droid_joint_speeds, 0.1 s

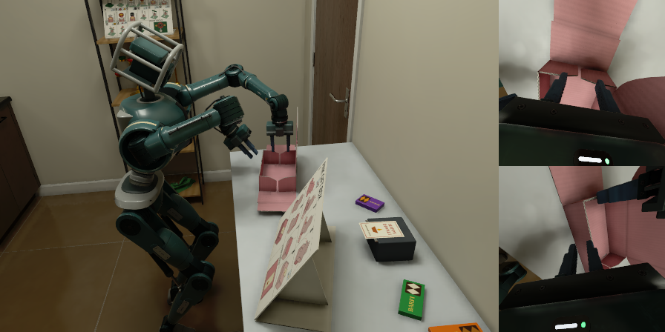R joints 113 0 -109 114 -110 84 35, 401 42 90, 62 -8 -78, 78 -10 62, 19. L joints 106 22 -111 82 -73 78 -40, 521 96 81, 2 0 -100, 100 -9 2, 53. Torso joints 350. Base. Camera 437 -1374 826, -3 87 -49, 100 1 -5

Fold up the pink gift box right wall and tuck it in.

[0.04, 0.96, 0.06, 0.53, 0.32, -0.21, -0.51, 0.86, 0.00, 0.00, 0.00, 0.00, 0.00, 0.00, 0.00, 0.51, 0.000, 0.000, 0.000, 0.00]
